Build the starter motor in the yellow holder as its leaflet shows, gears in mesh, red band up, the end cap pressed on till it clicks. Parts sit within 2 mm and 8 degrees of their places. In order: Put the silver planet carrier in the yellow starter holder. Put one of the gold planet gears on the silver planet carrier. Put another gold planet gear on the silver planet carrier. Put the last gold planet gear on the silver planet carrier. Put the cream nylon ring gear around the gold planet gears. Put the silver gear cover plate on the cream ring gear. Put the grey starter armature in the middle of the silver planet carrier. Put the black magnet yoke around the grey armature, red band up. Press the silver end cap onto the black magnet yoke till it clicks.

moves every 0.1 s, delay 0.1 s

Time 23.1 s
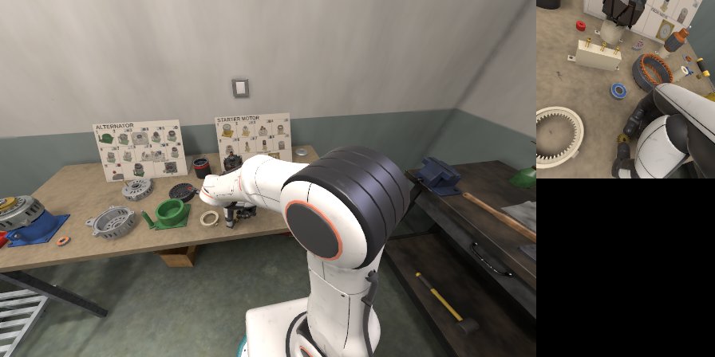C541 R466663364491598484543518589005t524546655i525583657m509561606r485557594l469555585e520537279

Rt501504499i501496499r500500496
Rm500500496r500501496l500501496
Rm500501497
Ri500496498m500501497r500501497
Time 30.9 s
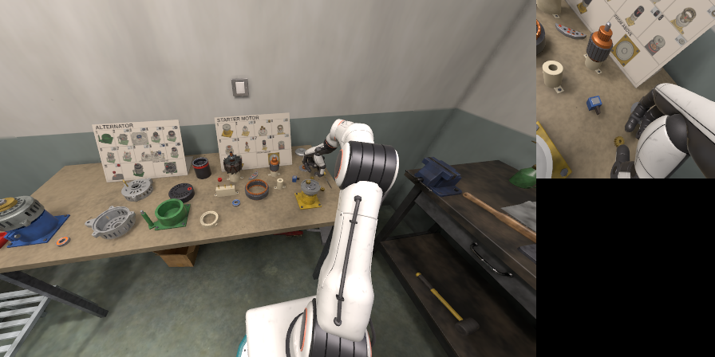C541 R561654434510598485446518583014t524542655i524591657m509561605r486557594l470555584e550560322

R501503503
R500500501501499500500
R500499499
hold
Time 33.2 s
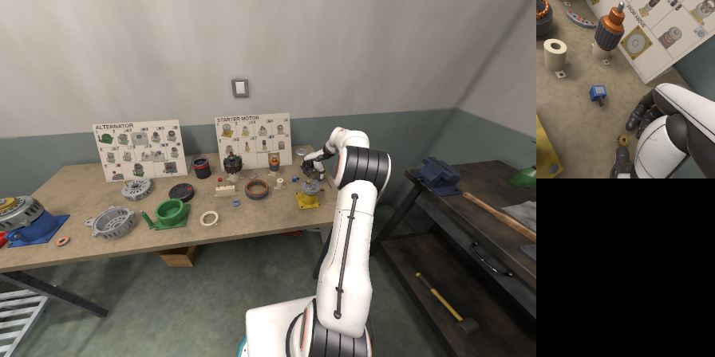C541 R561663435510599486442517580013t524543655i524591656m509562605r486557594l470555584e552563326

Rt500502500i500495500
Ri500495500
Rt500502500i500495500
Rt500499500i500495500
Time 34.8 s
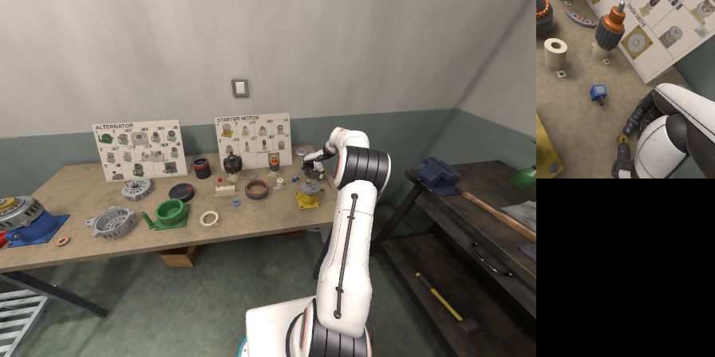C541 R561663435510598486442518580005t524545655i526581657m509562597r486558587l470557578e552563326

R498482495500499500500
R496473488500497500500t501508497i501493496m500500497r500501497l500501497
R493468480500494500500i502492496m500501497r500501497
R490464472500491499500
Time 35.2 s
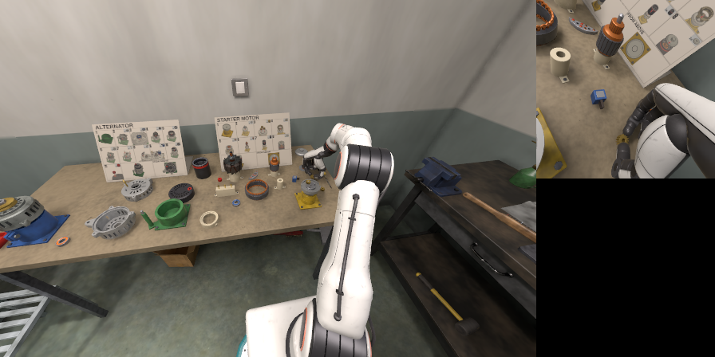C541 R560655432511598487439517578005t524545655i526581657m509563593r486559583l469558575e550558320

R488463467499490499500t501509497m500501497r499501497l500501498
R487462464499489500500
R487464464498489500500
R487465463498489500500i501491496r500502499
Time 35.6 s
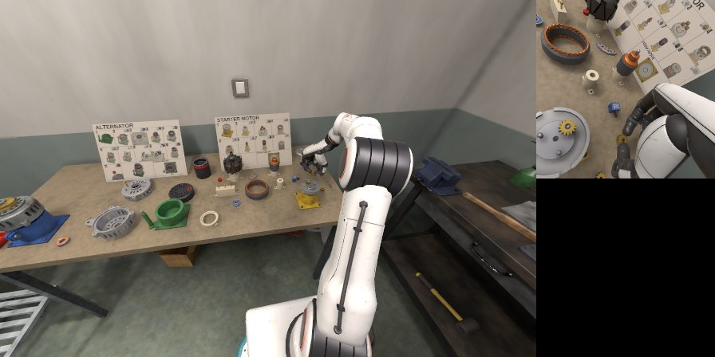C541 R555638416515598490427518566006t524546655i527581657m509564589r485560580l468559573e546547307

R485471461498488500500
R484480457497487500500
R485489457497487500500
R487497461497488501500
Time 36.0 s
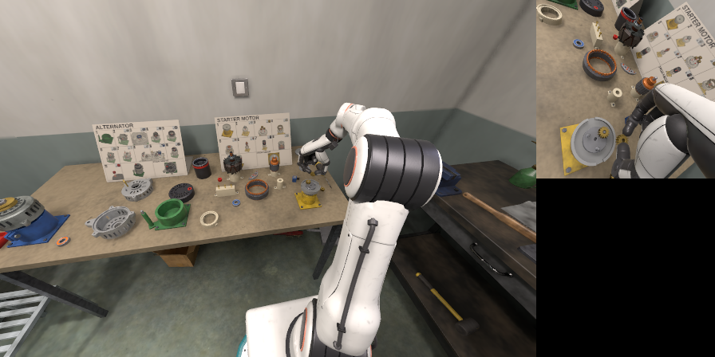C541 R549629399518598492417519552006t524545655i526581657m509564589r486561580l468560572e542540293

R490504473498492501500
R495510487498496500500
R499510496
R500506499
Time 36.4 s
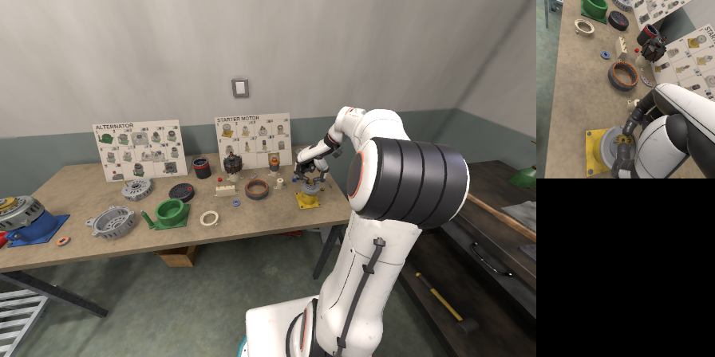C541 R546631392518598492413520545006t524545655i526581657m509564589r486561580l468560572e541539290

hold
hold
hold
R500500500
R500502500500500501500
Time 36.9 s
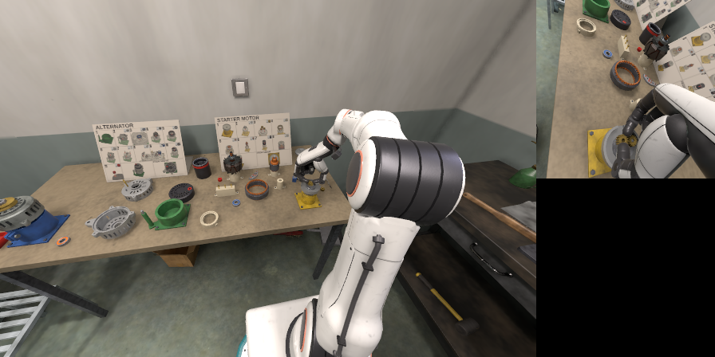C541 R546632392518598491413520545006t524545655i526581657m509564589r486561580l468560572e541539290

R500504500
R501504500
R500504500
R500504499
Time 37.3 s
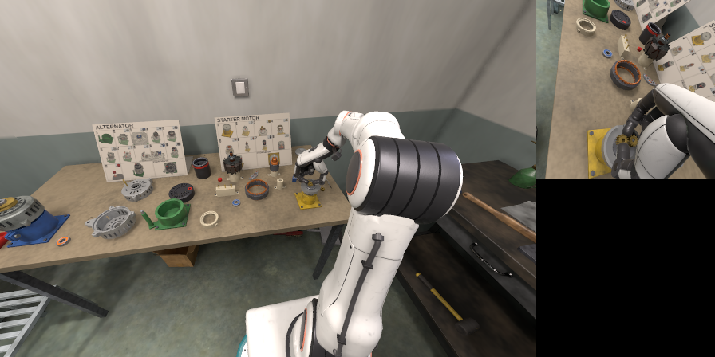C541 R546634393517598491413519545006t524545655i526581657m509564589r486561580l468560572e541539291

R500505499
R500505499
R500504499
R500504499
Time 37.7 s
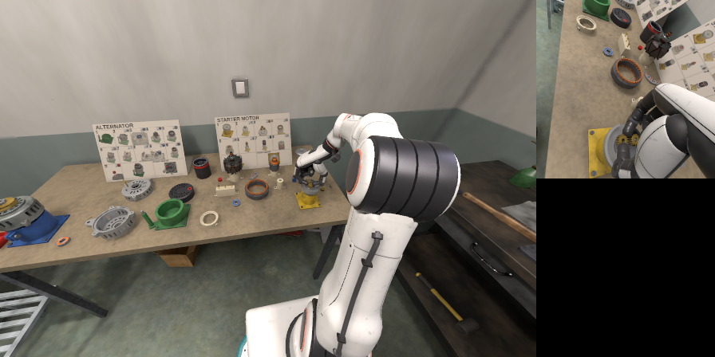C541 R546636393517598491413519545006t524545655i526581657m509564589r486561580l468560572e542539292

R500503499
hold
R500499499
hold
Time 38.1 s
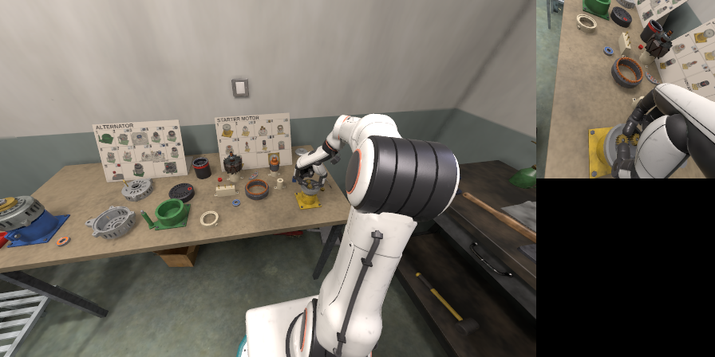C541 R546637393517598491413519545006t524545655i526581657m509564589r486561580l468560572e542540292

hold
hold
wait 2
Rt501505498i501495497
R500499499t500501500i500499500
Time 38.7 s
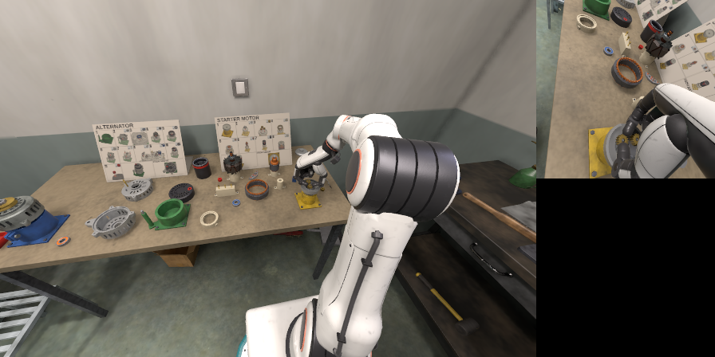C541 R546637393517598491413519545006t524545655i526581657m509564589r486561580l468560572e542539292

R500498499t500499500i500501500
R500496499t500498500i500502500
R500489499t500497500i500503500
R502482501500501500500t500497500i499504500m500500501r500500501l500500501
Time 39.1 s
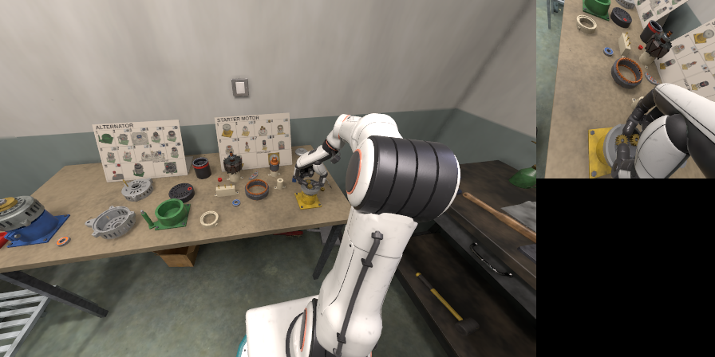C541 R546635392517598491413519545009t524544655i526583657m509564589r486561580l468560572e541539291

R512479510500504500500t500495499i499509499m500499507r500500504l500500504
R523484519500508501500t500498499i499507499m500497510r500497508l501497507
R531499526500511501500t500500499m499498511r500498505l502495506
R535515530501512500500t500502500m499500508r500497508l501497506
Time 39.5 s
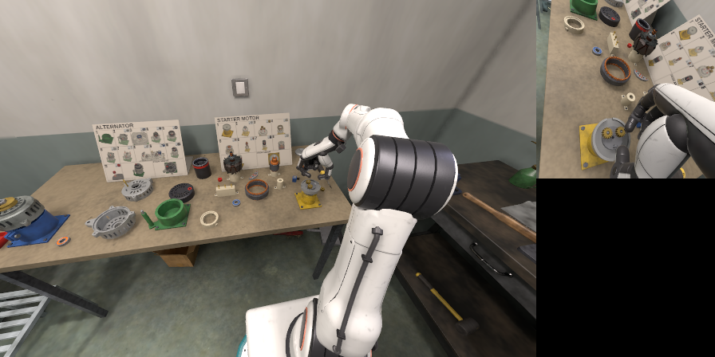C541 R556630402515598489419518555014t524541654i525591656m509561601r486559587l469555579e545542296

R532531528501511500500m500500506r500498506l501499505
R528539523501510500500m500500503r500498505
R524543519502509500500m500500502r500500503l501500502
R520541516502507499500
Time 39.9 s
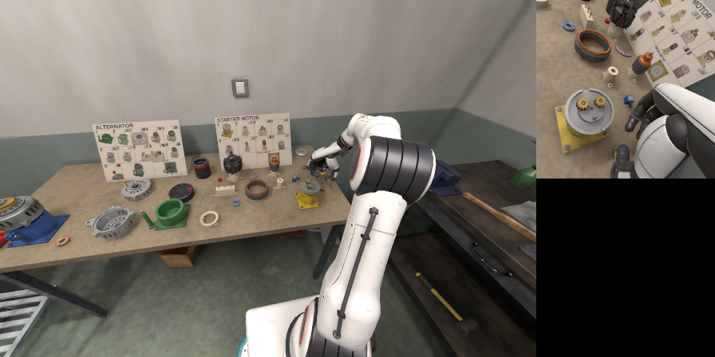C541 R567645411512598487427518566013t524542655i525591657m509561605r486557593l470555584e551549308

R513533510502504499500
R507523505502502499500l500500501
R502511501
hold
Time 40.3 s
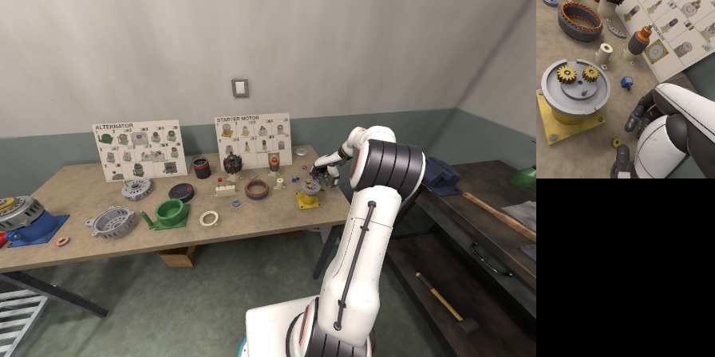C541 R571656414512598487430518569013t524542655i525591657m509562605r486557594l469555585e554552312

hold
R500499499
R500500499t500497500i499503500
R500503499
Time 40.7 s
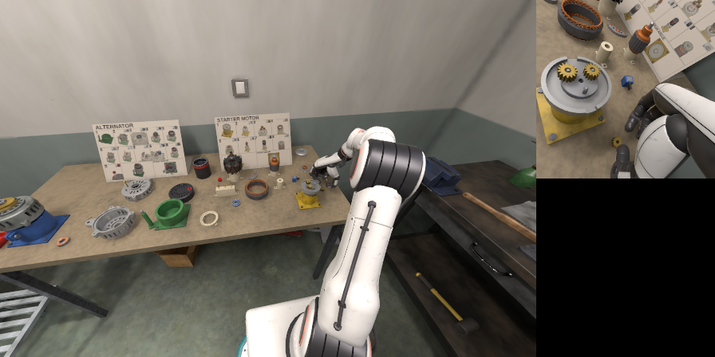C541 R571656414513598488430517569014t524542655i525592657m509562605r486557594l469555585e554552312

R500507499501501500500
R500511498
R500514498
R499512499
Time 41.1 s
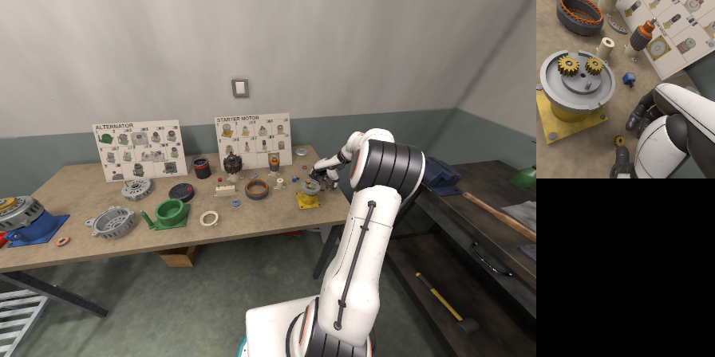C541 R571661414512599488430517570018t524539655i524594657m509562605r486557594l469555585e554553313

R499509499
R500503499
R500501498500501499500
hold
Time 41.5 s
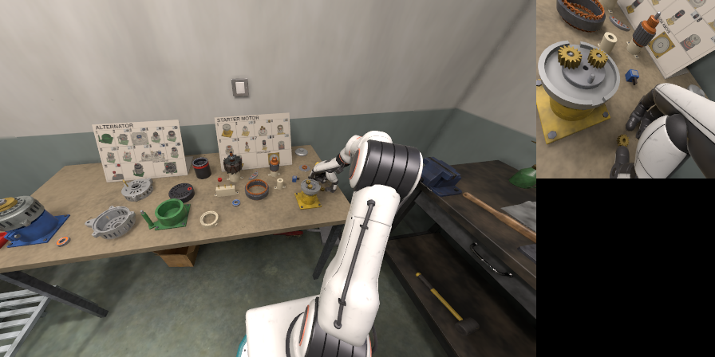C541 R571663414513598488431517570018t524539655i524594656m509562605r486557594l469555585e554553314

R500500499500500500500
hold
Ri500501501
Rt500505500i500498501
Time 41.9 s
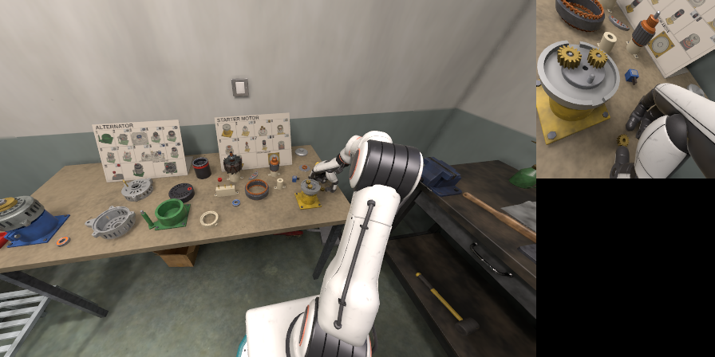C541 R571663414512599489431517570018t524539655i524594656m509562605r486557594l469555585e554553314

Rt500507500i500496501
Rt500505500i500495500
Ri500495500
Rt500501500i501495500
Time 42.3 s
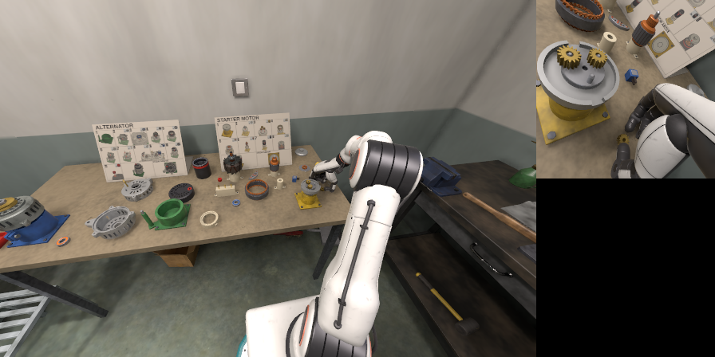C541 R571663414513599489431517570009t524545655i525589656m509562605r486557594l469555585e554553314

Rt500496500i501495500
Ri501495500
Ri500495500
Ri500495500
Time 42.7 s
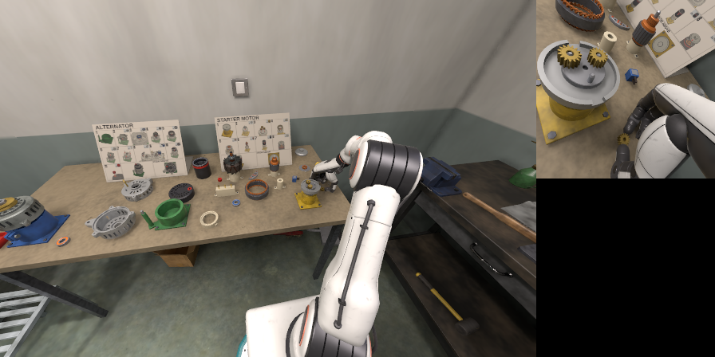C541 R571663414513599488431517570010t524541655i526583657m509562605r486557594l469555585e554553314

Ri500495500
Ri500495500
Ri500495500
Rt500504500i500499500
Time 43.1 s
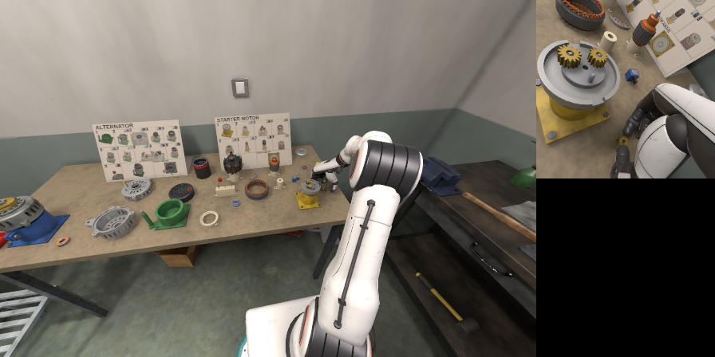C541 R571663414513599488431517570008t524541655i526579657m509562605r486557594l469555585e554553314

Rt501507499i501498498m500500499r500500498l501500498
Ri501498497m500500496r500500496l501501496
Rt501507499i501495498m500500495r500500496
Rm500500495r500500496l501501497
Rm500500496r500501497l500501497
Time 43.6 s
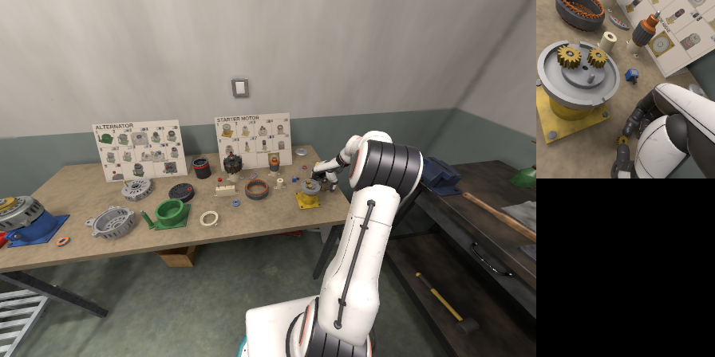C541 R571663414513599488431517570006t524544655i526580657m509562601r486557590l470556581e554553314

Rr500501497
R500500499
R500494498
R500486498
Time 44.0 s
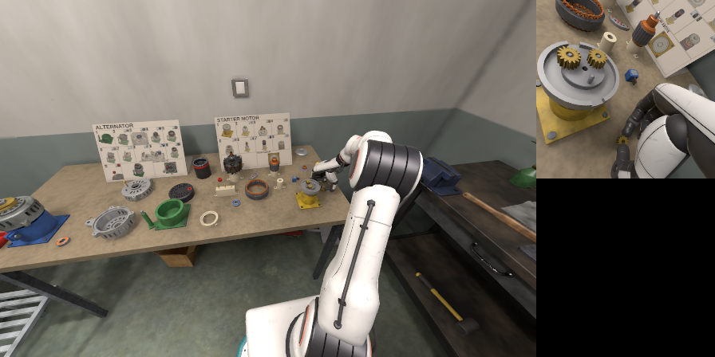C541 R571663414513599488431517570006t524544655i526579658m509562598r486558587l470557579e554553313

R498473497500503500500t501506497i501494497m500501499r500501499l501500499
R495463494500506500500m500501497r499501498l500500498
R490459490500511500500t501507496i501493496m500501497r499501497l500501498
R486460485500516499500t500508497m500500497r499501497l500501498
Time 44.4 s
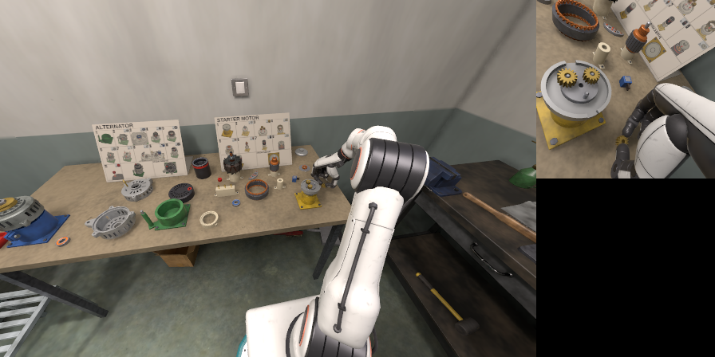C541 R569651412512599488435517574006t525544655i526579658m509563596r486559585l469557577e551547306

R484462483499519499500i501492496m500500497r500501497l501501498
R485465483499519500500t500509496m500501497r500501497l501501497
R485471484499518500500i502492495m500501497r500501497
R485476483499518500500
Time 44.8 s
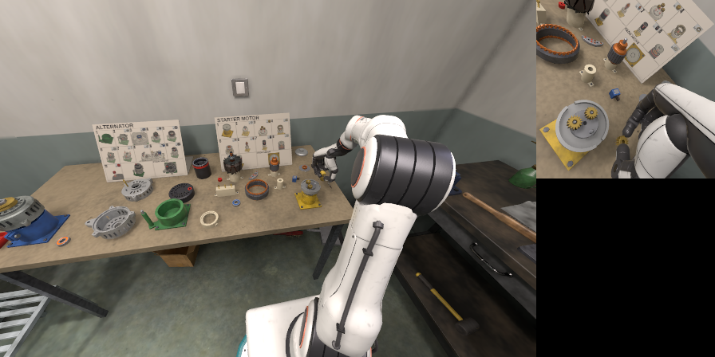C541 R563635405508598485459517589007t524544655i526579657m509563592r486560582l469559574e543539291

R484483483499518500500
R485488483499518500500t502510496i501492496m500500498r500501498l500500499
R487495485499516499500
R489500488499514499500
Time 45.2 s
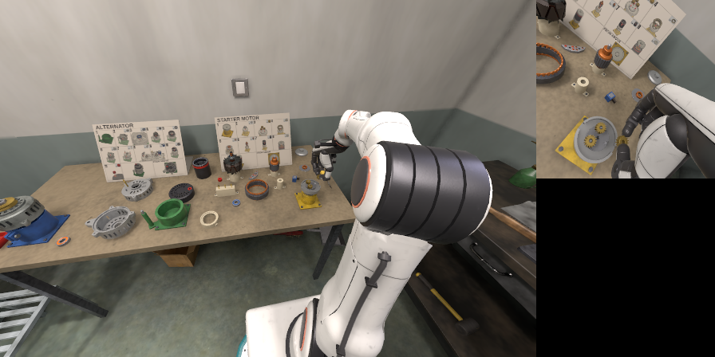C541 R556629398503598482487518598007t524544655i526579657m509564589r486561580l469559572e538536280

R493507492499508500500
R497511496500503500500
R500508499
hold
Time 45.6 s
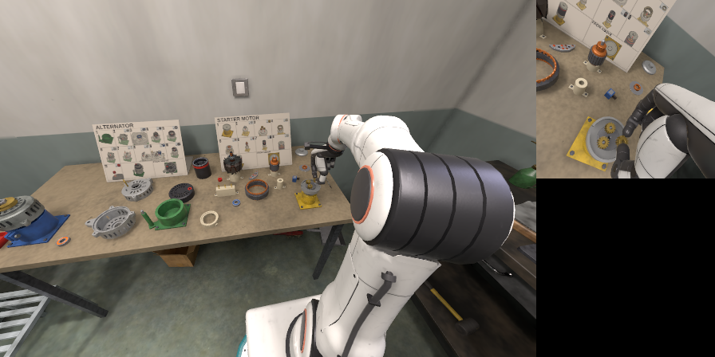C541 R554632396501598482495518598007t524544655i526579657m509564589r486561579l469559572e537535278

hold
hold
R500500500
R500501501
R501503501
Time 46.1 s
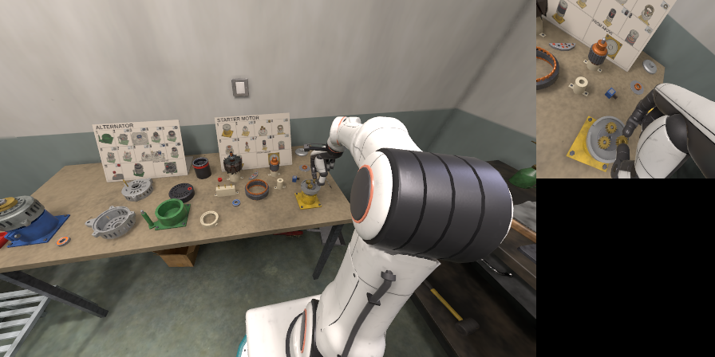C541 R554632396502598482495518598007t524544655i526579657m509564589r486561579l469559572e537536278

R501504501499500500500
R501504501
R500504501
R500504500
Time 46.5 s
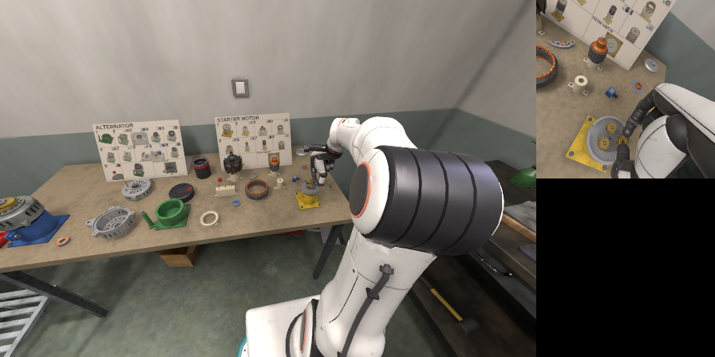C541 R554635397502598481495519598007t524544655i526579657m509564589r486561579l469559572e538536280

R500505499
R500505499
R500504499
R500504499
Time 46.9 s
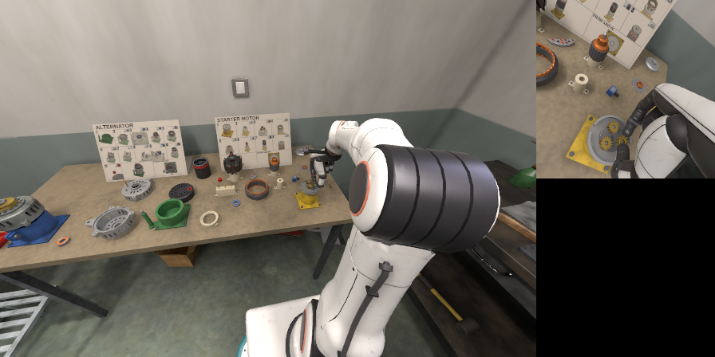C541 R554637397502598481495519598007t525544655i526579657m509564589r486561579l469559572e538536281

hold
R500499499
hold
hold
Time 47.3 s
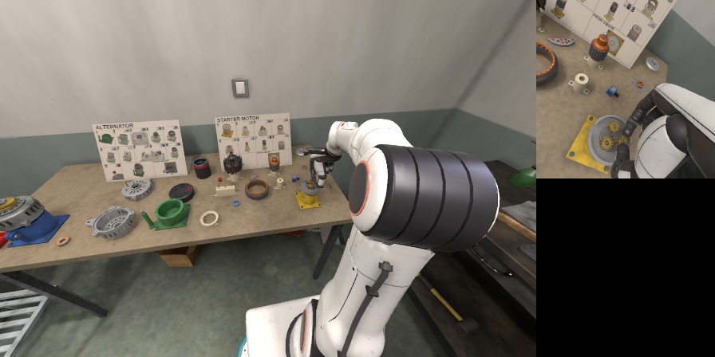C541 R554637397502598481495519598007t525544655i526579657m509564589r486561579l469559572e538536281

hold
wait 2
Rt500509496
Rt500504498i501496498
Rt500499500i500501500
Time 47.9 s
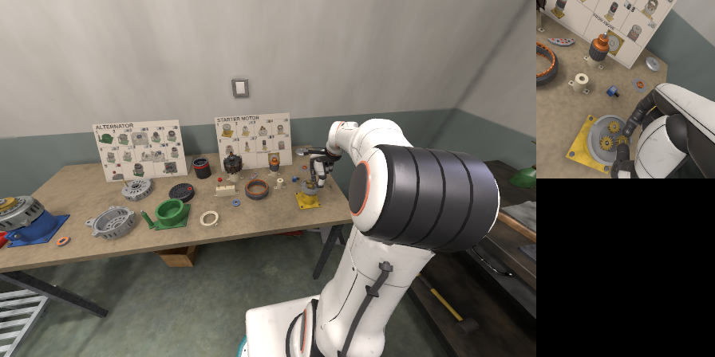C541 R554637397502598481495519598007t524544655i526579657m509564589r486561579l469559572e538536281

R500498499
R500497499t500498500i499502500
R500493499t500497500i499503500
R500488500t500496500i499506500m500499503r500499502l500499502
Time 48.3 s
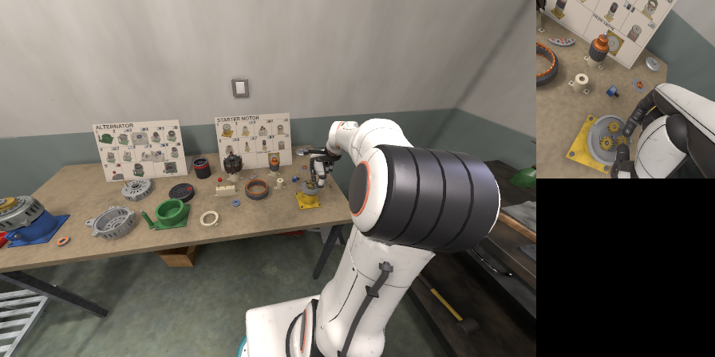C541 R554636397502598481495519598009t524542655i526581657m509564589r486561579l469559572e538536280

R500480500t500495499i499510499m500499508r500496504
R500477499t500499499m500497510r500497509l501497507
R500479499t500502500m500499510r500499506l501499505
R500486499t500504500m500500508r500500504l502497505
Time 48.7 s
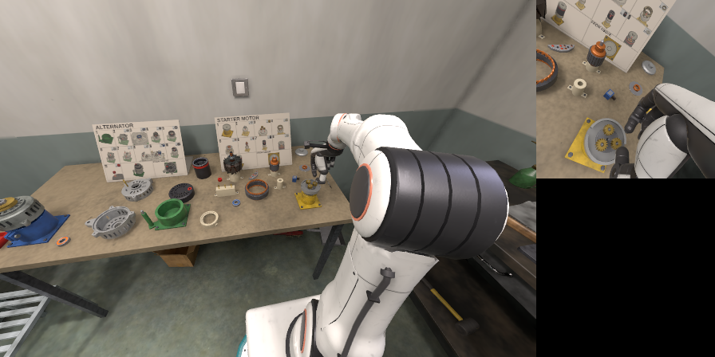C541 R554627397502598481495519598016t524539654i525591656m509561599r486557587l469556578e537535278

R500493499r500500503l501498504
Rm500500503l501498504
Rr500500503
Rr500500503l500501502
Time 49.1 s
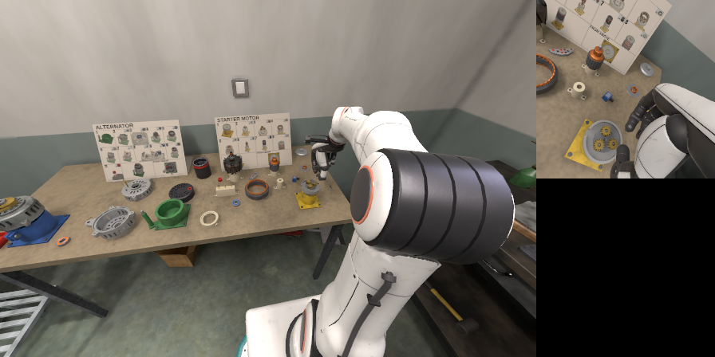C541 R554625396502598481495519598013t524542654i525592656m509561604r486557590l470554582e537535278

Rr500500503
Rl500501501
hold
hold
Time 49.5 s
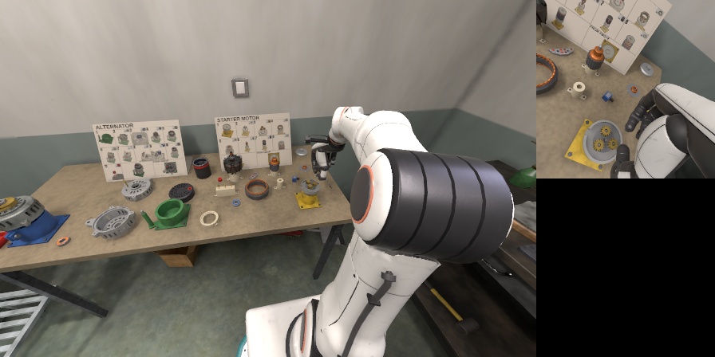C541 R554626396502598481495519598013t524542654i525592656m509561605r486557593l470555584e537535278

R501500500
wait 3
Rt500499502i500502503m499501502
Rt500490511i498513514m499502516
Rt499471522i502533522m498514545
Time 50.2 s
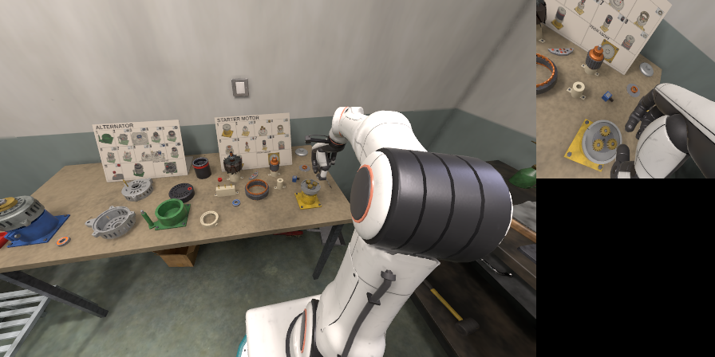C541 R554626397502598481495519598015t524541656i524593659m509562606r486557593l470555584e537536278

Rt498454519i507547516m497553565
Rt500457509i506538505m500581553
Rt498473499i507521498m502570525
Rt499489498i504508498
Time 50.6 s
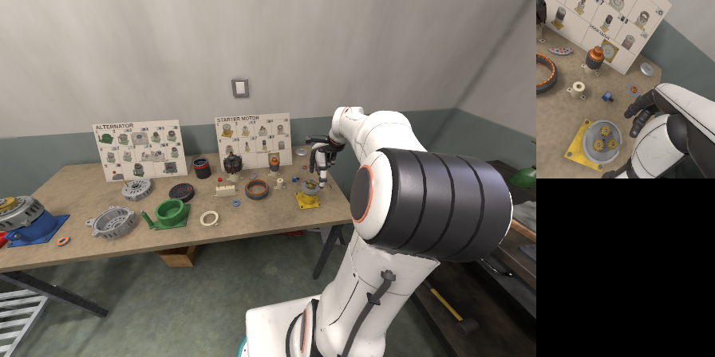C541 R554626397502598481495519598121t523493677i529643678m507626678r486557593l470555584e537536278

R500499499t498494498m502512499
Rt499497499
Rm500502500
hold
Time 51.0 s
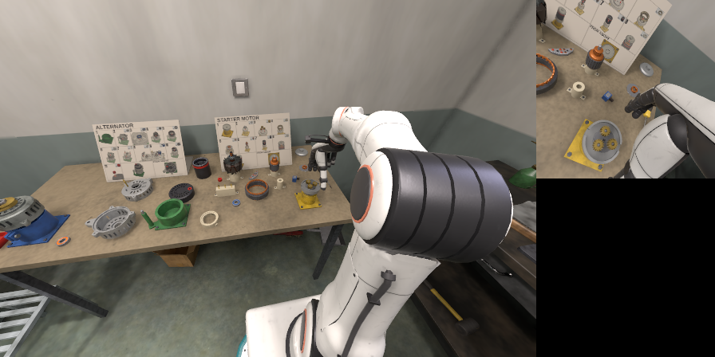C541 R554626397502598481495519598136t521485675i533648677m509649678r486557593l470555584e537535278

R495500498t500512501i501490501m500493500
R487501496501500500500t500518502i501484501m500488500
R476503492502500500500t500517501i500485501m500488500
R463505488502501500500t500514500i500487500m500487500
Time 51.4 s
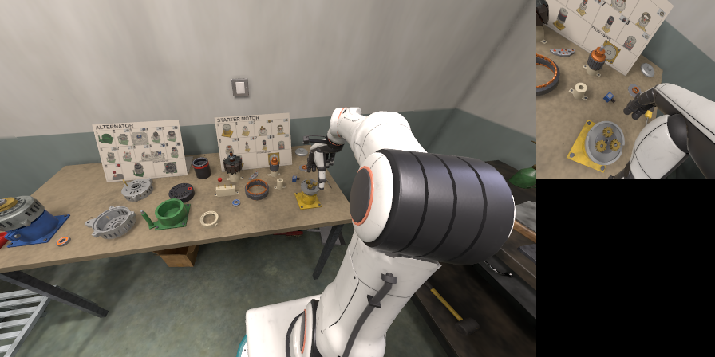C541 R550626396501598482495518598118t521498676i534635678m509640678r486557593l470555584e536535275

R454506486502501500500t500506500i500494500m500488500
R450506485503500500500t500506500i500495500m500488500
R450507485503500501500i500496500m500495500
R449507484502500501500t500501500i500498500m500500501
